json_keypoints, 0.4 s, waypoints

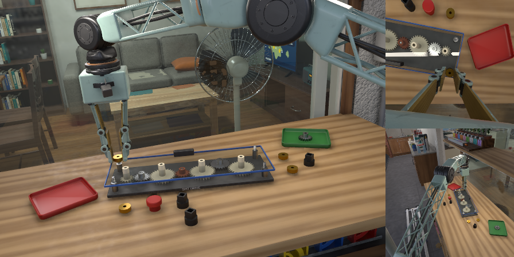R 741 784 73, 0 0 -100, 15 99 0, 26. Base. Camera -227 786 495, 91 -22 -36, -26 -96 -7
{"arm": {"points": [740.8, 783.9, 192.7, 737.5, 760.7, 72.7, 744.3, 806.6, 72.6]}, "base": [0.0, 0.0, 0.000]}

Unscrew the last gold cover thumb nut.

{"arm": {"points": [741.4, 784.2, 192.0, 754.5, 758.8, 72.1, 728.8, 809.5, 72.0]}}
